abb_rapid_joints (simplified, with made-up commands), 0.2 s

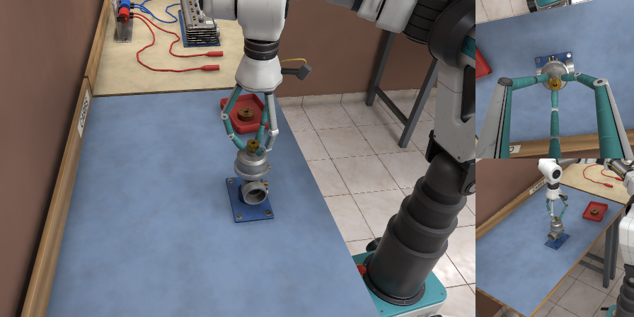R joints 103 38 -87 101 -82 96 -161, 494 -85 163, 0 0 -100, 71 70 0, 31, tips 0 -22 200, 19 11 200, -19 11 200. Torso joints 295. Camera 711 479 647, -23 -72 -66, -96 28 4
MoveAbsJ [103.2,37.9,-87.4,100.8,-82.0,96.4,-161.2], v10, fine, tool0;
g_MoveTo 30.9;
Set_thumb [0.0,-21.8,199.6];
Set_index [18.6,10.9,199.7];
Set_middle [-19.2,11.2,199.6];
Set_torso [294.9];

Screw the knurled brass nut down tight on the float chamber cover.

MoveAbsJ [103.2,37.9,-87.4,100.8,-82.0,96.4,-161.1], v10, fine, tool0;
g_MoveTo 21.4;
Set_thumb [0.0,-16.8,199.6];
Set_index [13.6,7.9,199.7];
Set_middle [-14.2,8.2,199.6];
